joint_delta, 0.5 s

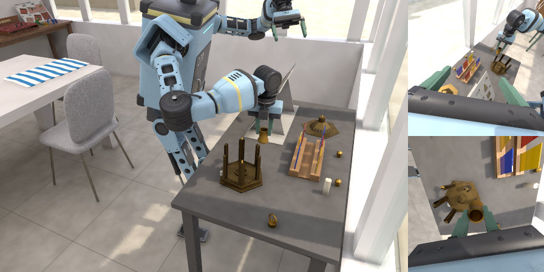R joints 62 65 -49 114 -101 97 -44, 406 -350 231, 1 6 -100, 100 -7 1, 31. L joints 79 38 -42 113 -91 72 -11, 467 66 461, 26 -78 -57, -96 -25 -10, 110. Torso joints 499. Base. Camera 446 -1262 806, -23 80 -55, 97 25 -4

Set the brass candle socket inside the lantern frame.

R378610496639472380722490 L500499500498500500499500 B500500500
